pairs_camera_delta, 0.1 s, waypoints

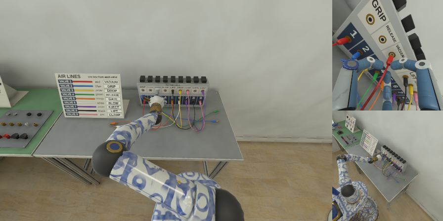R -54 -101 884, 1 -54 84, 87 -41 -27, 19, tips 0 -18 132, 14 8 131, -16 8 133. Base. Head 0 48. Camera 1595, 0 -67 -74

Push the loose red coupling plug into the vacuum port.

position x=+0 y=+1 z=-2 rotation rx=+2.7 ry=+0.4 rz=+0.2 grip=+1 thumb thumb_x=+0 thumb_y=+0 thumb_z=+0 index index_x=+2 index_y=+1 index_z=+0 middle middle_x=+0 middle_y=+0 middle_z=+0 | base forward=+0 left=+0 turn_left=+0.0 | head pan=-0.5 tilt=+0.0
